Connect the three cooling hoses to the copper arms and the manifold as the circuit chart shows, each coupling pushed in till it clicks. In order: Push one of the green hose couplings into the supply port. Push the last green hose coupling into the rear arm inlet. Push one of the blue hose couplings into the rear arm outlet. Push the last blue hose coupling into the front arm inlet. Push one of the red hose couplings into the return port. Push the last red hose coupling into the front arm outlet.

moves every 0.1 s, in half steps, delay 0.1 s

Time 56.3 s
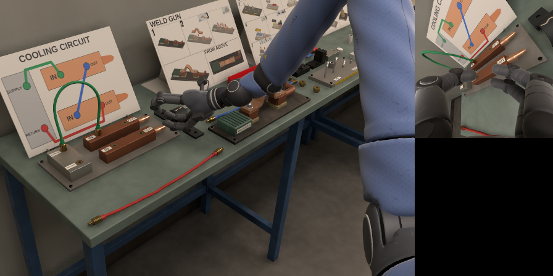C534 R473681548418550527556579525027t500474658i515524660m485524659e578540485

R540496539422536488500e520500500
R542496541422540484500e520508508
R543494543421546482500e521516516
R543496543423552478500e519524523
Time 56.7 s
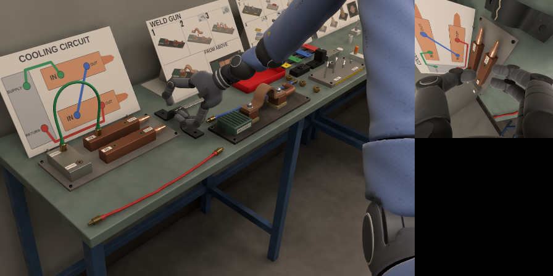C534 R482681557427568513560571463027t500474658i515524660m485524659e583538484

R545496544423556472500e516532530
R545496544427560467500e509540535
R543498545432562464500e502548540
R543498545438564461500e490552545
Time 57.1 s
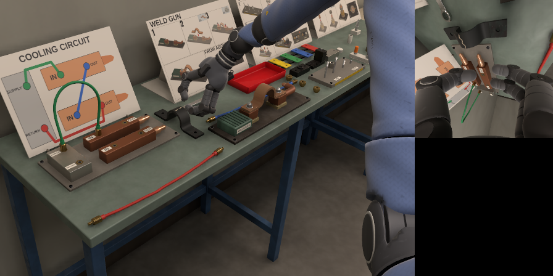C534 R493682567444583495541523412027t500474659i515524660m485524659e588543488

R543498545441566456500e476556545
R541498543446568453500e460558544
R541502543454568450500
R535518534465556456500
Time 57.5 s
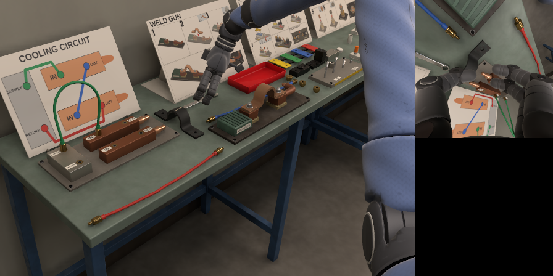C534 R503682576465591478492473404027t500474659i515524660m485524659e585552496

R525540526475542466500
R517552513486524478500
R507550503
R502528498
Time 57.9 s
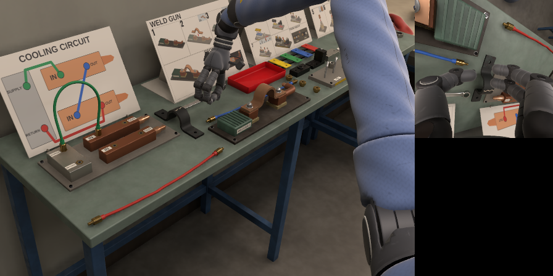C534 R509689582480592467454461420027t500474659i515524660m485524659e576562502

hold
R502496498502500500500
hold
R502498498
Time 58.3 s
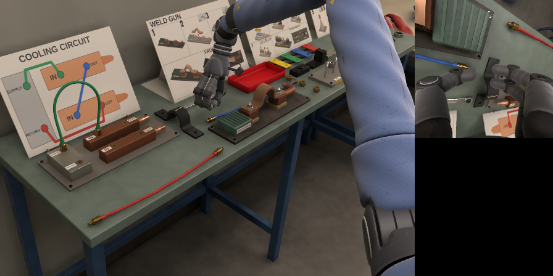C534 R509693582481592467453462420027t500474659i515524660m485524659e575564503

hold
R505502495
R516516489
R522530486
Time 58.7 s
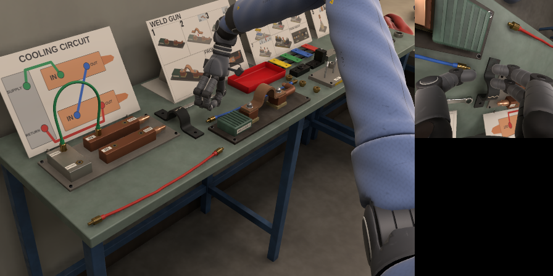C534 R509694582481593468453462420027t500474659i515524660m485524659e575564503

R515538491
R504538497
R496532503
R491520508
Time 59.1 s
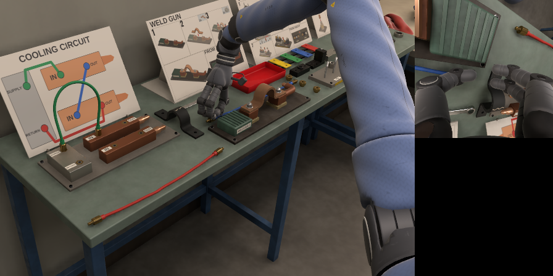C534 R512702581481593467453462420027t500474658i515524660m485524659e576567505

R486506513
R481500516
R479500518m500500501
R481498518
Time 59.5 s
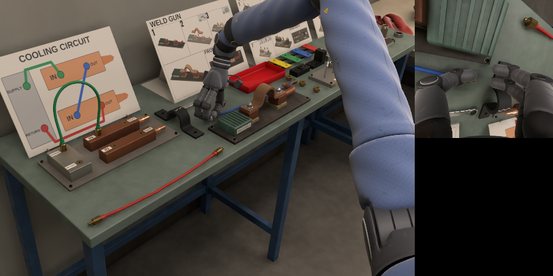C534 R509705584481593468453462420026t500475658i515524660m485524659e573572507

R483492516t500499501
R490476510
R498448500
R506432499505490503500
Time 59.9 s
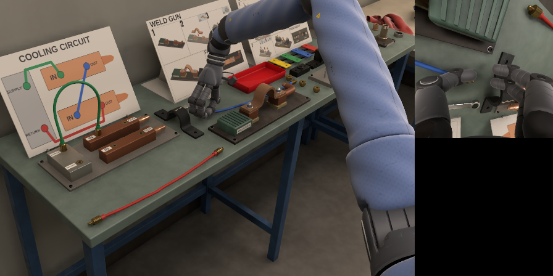C534 R505704588481593467453462420027t500474659i515524660m485524660e570575508

R514446508514466508500
R517474523525440512500
R519502535531422512500
R520516539530416511500
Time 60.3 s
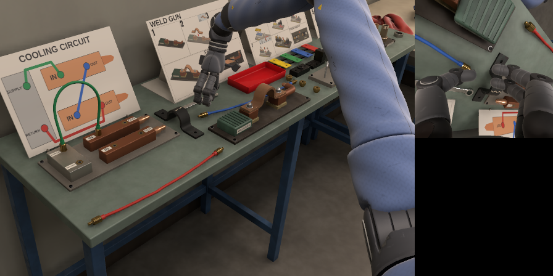C534 R507694590482594471470467411027t500474659i515524660m485524660e567567504

R519518535528420507500
R516510530523434506500
R514504520517452503500e458522502
R510502510511470502500
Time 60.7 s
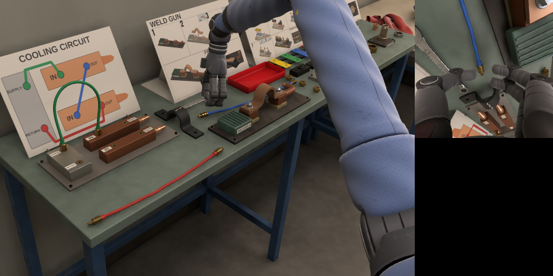C534 R511698600490598485534489407027t500474659i515524660m485524660e555567501

R505500503504486501500
hold
hold
hold
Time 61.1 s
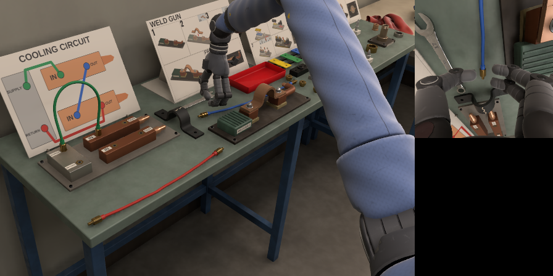C534 R512699602491599488547493412027t500474659i515524660m485524660e552567501

R499516494505500503500
R496536491509500504500
R497540493507502505500
R497532494
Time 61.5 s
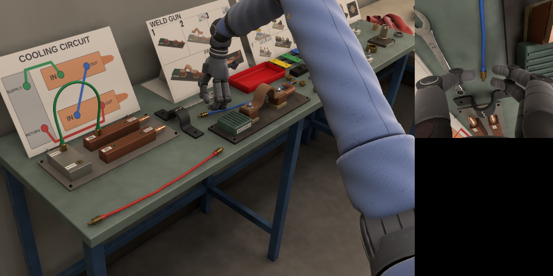C534 R511703601490599491547497412027t500474659i515524660m485524660e551567500

R499528494502500502500
R499524494
R499512496
hold
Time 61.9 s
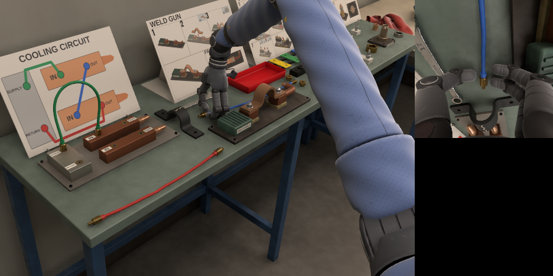C534 R510711600488599492547499412027t500474659i515524660m485524660e550570502

Ri500500501
Rt500505500i500496501m500495500
hold
Rt500505500i500496501m500495500
Rt500503499i500495500m500495499
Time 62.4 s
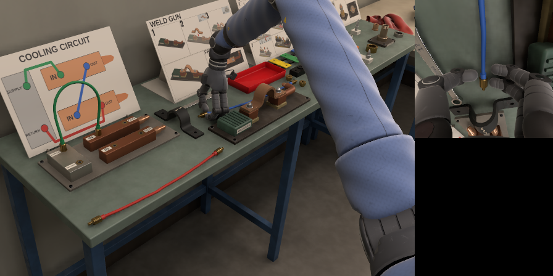C534 R510711600488599493547499412021t500478659i515521660m485521660e550570502

Rt500503500i500495501m500495500
Rt500503500i500495500m500495500
Rt500503500i500495500m500495500
Rt500499499i500495500m500500499
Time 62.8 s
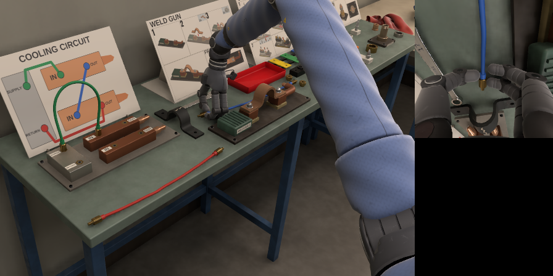C534 R510711600488599493547499412012t500481659i515516660m485516660e550570502

Ri500495500
Rt500498500i500495501
Ri500496500
Ri500495500
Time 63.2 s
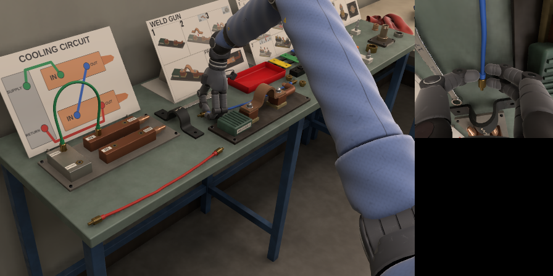C534 R510711600488599493547499412010t500480658i515510660m485516660e550570502

Ri500495500
Ri500495500
Rt500505499i500498499m500499500
Rt500511495i500494496m500493497
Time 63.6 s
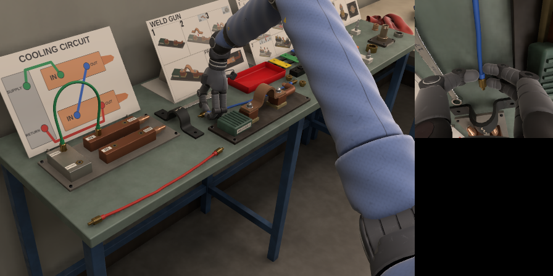C534 R510711600488599493547499412009t500479659i515506660m485516660e550570502

Rt500517491i500489493m500488495
Rt500518490i500487492m500487494
hold
Rt500514493i500489494m500489495
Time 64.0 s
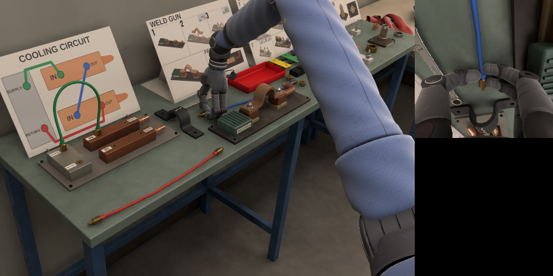C534 R510711600488599493547499412005t500483658i515506660m485514659e550570502

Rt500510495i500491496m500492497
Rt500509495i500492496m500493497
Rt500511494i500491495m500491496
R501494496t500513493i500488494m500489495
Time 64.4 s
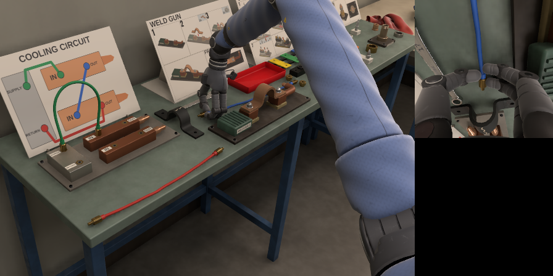C534 R510711600488599493547499412005t500483659i515507660m485515660e550570502

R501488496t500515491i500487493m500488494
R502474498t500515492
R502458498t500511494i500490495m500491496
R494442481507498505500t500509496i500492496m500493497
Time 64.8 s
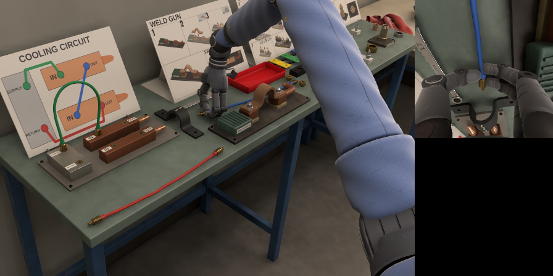C534 R510709600488599493547499412004t500483659i515506661m485514660e550569501

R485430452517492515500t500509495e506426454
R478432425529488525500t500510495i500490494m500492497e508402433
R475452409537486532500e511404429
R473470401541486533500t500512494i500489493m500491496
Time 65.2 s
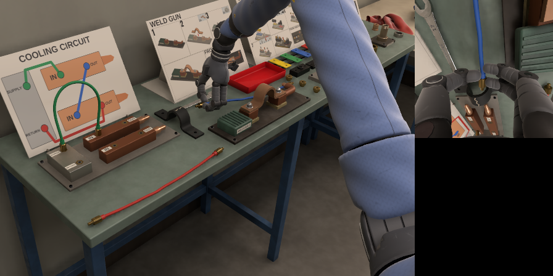C534 R507696592478597504550515415004t500483659i515507662m485514660e552551489

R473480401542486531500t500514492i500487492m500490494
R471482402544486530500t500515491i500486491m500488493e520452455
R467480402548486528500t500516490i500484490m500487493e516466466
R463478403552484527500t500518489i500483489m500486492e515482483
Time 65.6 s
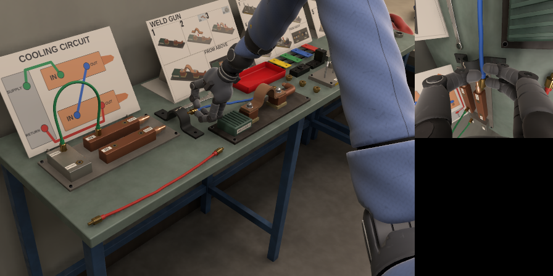C534 R500691571454584530551553432003t500484659i515507662m485513660e555534474

R459478410553482523500e531500512
R450480430558480516500e572522547
R440480452562478507500e605550580
R434484474566476496500e588572589
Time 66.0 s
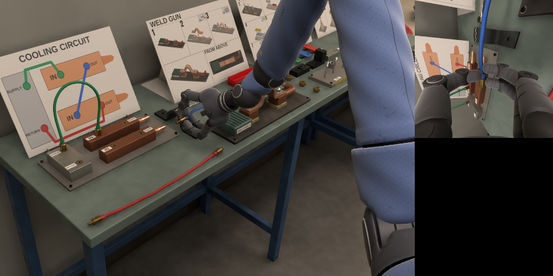C534 R490686553438558553547581466003t500485659i515507662m485514660e563531474

R426484494567476487500e540576580
R421484511565476480500e513578571
R419482523564478474500
R422484531564480472500
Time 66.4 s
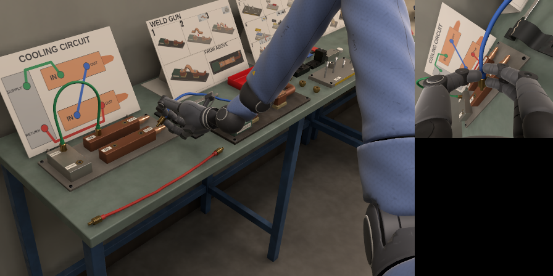C534 R474683551431535563557580517003t500485659i515507662m485514660e574544489

R421486535563482470500e446560537
R422488537563486468500m500485492e483576552
R426490540561488468500e490580555
R436498539553490470500e455564533
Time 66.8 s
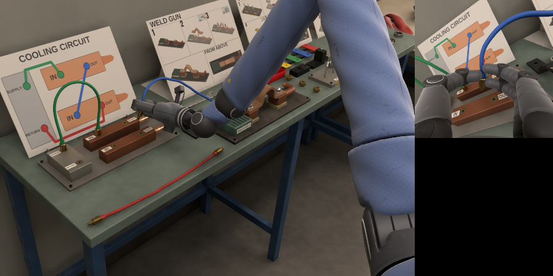C534 R456680559430521568568547556003t500485659i515507662m485514660e566555496

R445512533544492473500e441554521
R458522526532494478500e446548516
R475524521519496484500
R492512512509498492500
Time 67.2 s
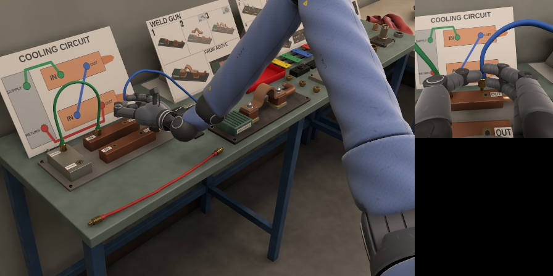C534 R444683567429512570571511570003t500485659i515507662m485513661e556565501

R500500502
hold
hold
hold
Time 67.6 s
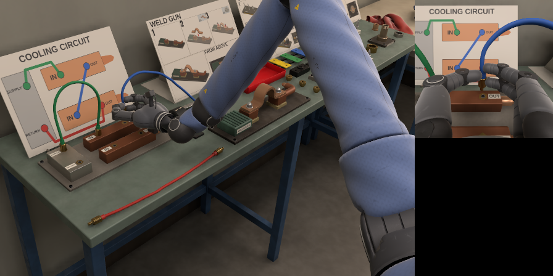C534 R442685569429512570570506571003t500485659i515507663m485513661e553567501

hold
hold
hold
hold
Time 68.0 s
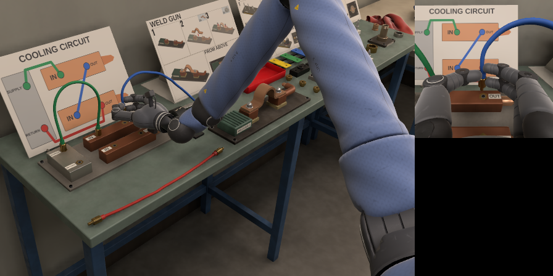C534 R442685569429512569570506571003t500485659i515507663m485514661e553567501

hold
hold
hold
hold
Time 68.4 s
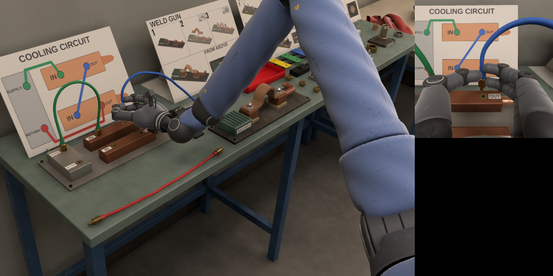C534 R442685569429512569570506571003t500485659i515508663m485514661e553567501

R502496498502500500500
hold
hold
hold
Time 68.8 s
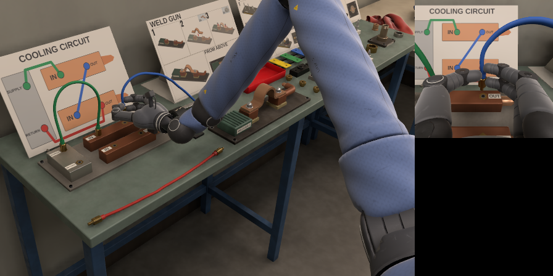C534 R442685569429512570570506571003t500485659i515508663m485514661e553567501

hold
hold
hold
hold
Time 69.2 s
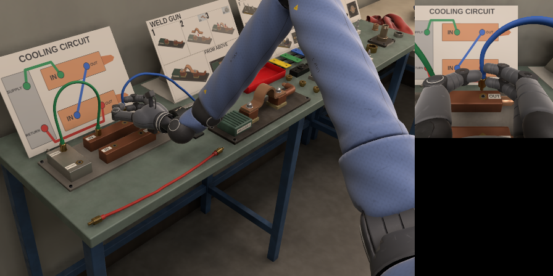C534 R442685569429512570570506571003t500485659i515508663m485514661e553567501

hold
hold
hold
hold
